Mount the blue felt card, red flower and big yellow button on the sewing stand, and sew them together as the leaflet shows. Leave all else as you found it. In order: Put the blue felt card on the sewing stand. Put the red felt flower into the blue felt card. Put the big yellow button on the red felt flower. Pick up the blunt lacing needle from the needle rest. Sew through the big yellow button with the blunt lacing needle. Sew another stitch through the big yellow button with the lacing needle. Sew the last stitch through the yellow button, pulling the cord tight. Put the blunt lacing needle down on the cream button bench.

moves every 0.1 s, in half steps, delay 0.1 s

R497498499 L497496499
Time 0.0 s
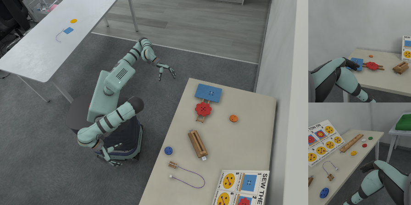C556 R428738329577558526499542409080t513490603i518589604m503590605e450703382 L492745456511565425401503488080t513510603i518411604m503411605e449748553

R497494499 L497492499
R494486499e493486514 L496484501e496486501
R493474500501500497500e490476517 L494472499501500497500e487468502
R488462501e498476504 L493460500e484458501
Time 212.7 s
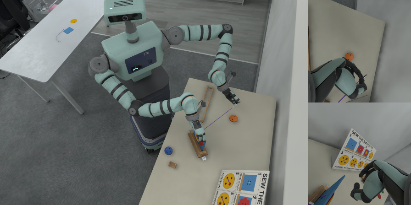C556 R530728343505598483529482406010t514524590i515556592m506536562e450712383 L592738395556506417489402485000t515469591i516457592m505463554e582690493

R434480481t499494500i499505499e457520476 L467532476528508520500
R432480481t499498500i499502499e449508464 L467532476528508520500
R427480484497496499500t499494500i499506500e435504457 L467532476528506520500
R420482489496492498500t500497500i500503500e425512461 L468532478528506520500
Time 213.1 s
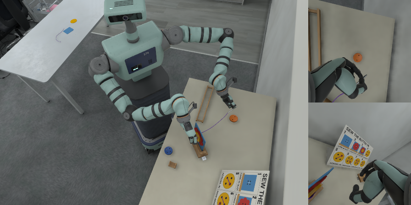C556 R518725340506598483529482406017t514519590i514560591m506536562e440717377 L586746391549530418502406467000t515470591i516457592m505463554e582692484

R410486491495488496500t499494500i499506500e413524472 L468530478528508520500
R401488492492484496500t500498500i500502500e401530478 L468532478528508520500
R396486493489484495500t499495500i499505500e392524483 L470532477528508520500
R393488492489484495500t500497500 L470534477528508520500
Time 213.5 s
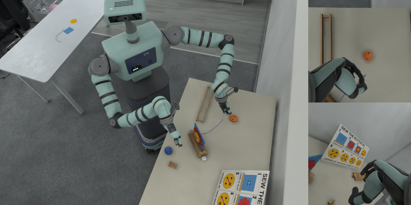C556 R499722337511597479537476410025t513513590i513565591m506536562e420722371 L579755386539553425513416447000t515469591i516457592m505463554e580695473

R393488492492482496500t500494502i500505502 L470532477528506520500
R396490493492482496500t500498501i500502500 L468532478527506518500
R396490493489482495500t501495504i500505504 L469534480523506516500
R396490493491482494500t500497503i500503503 L472536483519506514500
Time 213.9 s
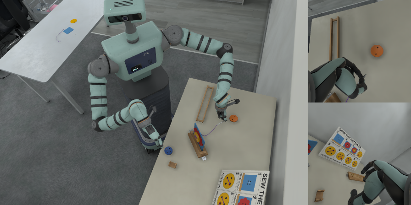C556 R476720335518595473547468418032t513509592i513570592m506536562e394726370 L572764381525573437522432430000t515469590i516457592m505463554e576699460

R396488493491482494500t500495506i500505506 L472536487513504508500
R395488494488482493500t499497503i500502503 L472536490508502504500
R397488494488482493500t500495505i500504505 L473538492504502502500
R399490493491482494500t500498503i500502503 L474538493
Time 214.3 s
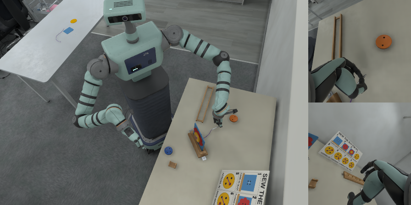C556 R454718333527591469556459428040t513504597i513575598m506536562e366724378 L566773377517582445524442422000t515469591i516457592m505463554e571704451

R402490494491484494500t500495506i500504506 L481534496
R410490495491486494500t500497504i500503504 L487526499
R443492497493490497500 L496520501
R477496498 L498516501
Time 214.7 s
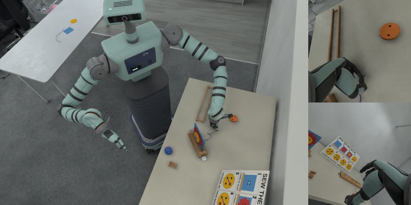C556 R433716331536587467562451439048t513498603i513581604m506536562e344718394 L562781376517582445524443421000t515469591i516457592m505463554e567709448

hold
hold
Lt499495498i500501500
hold
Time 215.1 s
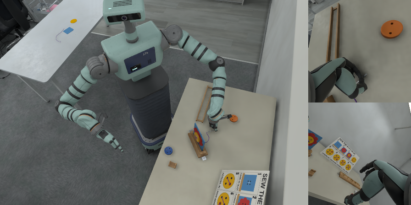C556 R430716331536587466563450441048t513498604i513581605m506536562e342717396 L561783376517582445524443421000t516469590i517461590m505463554e566710448

hold
L503504501
Lt500494498
R504496502
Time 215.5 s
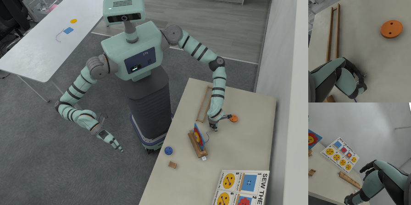C556 R430716331536587466563450441048t513498604i513581605m506536562e342717396 L561783376517582445524443421000t515469590i517461590m505463554e566710448

R506496501 Lt500496499i500499501m500500501
Li500499500m500500502
hold
Lm500500502
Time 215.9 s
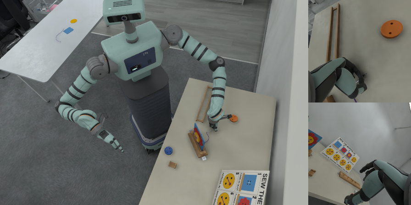C556 R430716331536587466563450440048t513498604i513581605m506536562e342717396 L561783376517582446524443421000t515469591i517460590m505463555e566710448

hold
Lt500498499i500498501
Lt500502499i499492501m500500502
Lt499506500i498486502m500499503
Lt499507500i498484503m500499503
Li497483504m500500502
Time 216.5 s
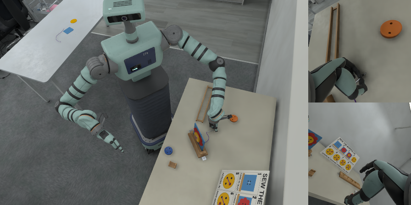C556 R430716330536587466563450440048t513498604i513581605m506536562e342717396 L561783375517582445524443421000t515473590i517458587m505462559e566710448

Li496482505
Li496481506m500500501
Li496480506m500500501
L500498507i496479506
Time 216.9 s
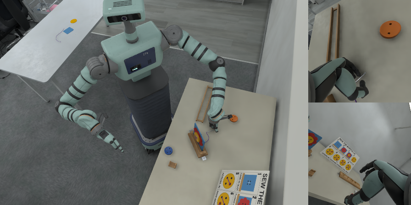C556 R430716331536587466563450441048t513498604i513581605m506536562e342717396 L561782375517582446523443421006t514476590i516453587m505462561e566710448

L499478513t501500500i496479506m500501501
L497460517i496482505
L496448519496500501500i498494502m500501501
L494442523493500500500t500503500i501505499
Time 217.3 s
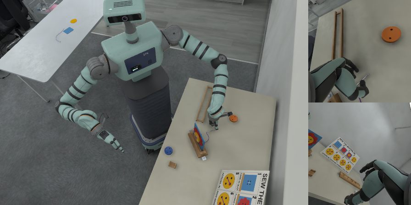C556 R431716330536587466563450440048t513498604i513581605m506536562e342717396 L561776378517582445524443422016t515476590i512432594m505463562e569707450

L491440530491500497500i501510497
L490440536488500496500t499503500i500497500
L491440537485500496500t499504500i500502499
L490440538485500496500t499506500i500498499
